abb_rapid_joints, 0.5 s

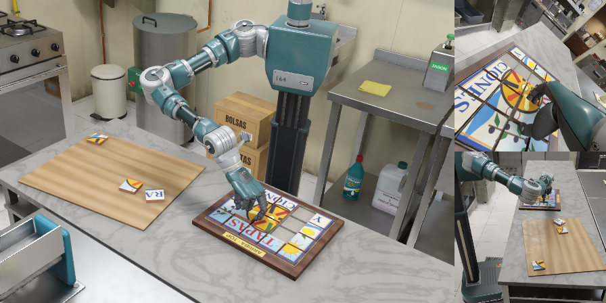R joints 66 38 -85 100 80 -48 -17, 499 13 36, 0 0 -100, 27 96 0, 49, tips 15 15 124, 24 79 125, 7 79 125, -10 43 56, -22 42 51. Torso joints 765. Base. Camera 1572 273 897, -82 -26 -52, -34 94 6
MoveAbsJ [66.4,38.3,-85.1,99.9,79.9,-47.8,-16.5], vmax, fine, tool0;
g_MoveTo 49.2;
Set_thumb [15.5,14.7,124.2];
Set_index [24.1,78.9,125.2];
Set_middle [6.7,78.9,125.4];
Set_ring [-9.9,42.9,55.6];
Set_little [-21.7,41.7,50.6];
Set_torso [765.1];
Set_base [0.0,0.0,0.0];

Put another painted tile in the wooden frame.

MoveAbsJ [66.4,38.2,-85.1,99.9,79.7,-47.8,-16.3], vmax, fine, tool0;
g_MoveTo 53.0;
Set_thumb [15.3,13.2,124.3];
Set_index [23.9,81.4,125.4];
Set_middle [6.8,81.0,125.5];
Set_ring [-10.0,43.1,55.2];
Set_little [-21.3,41.7,50.6];
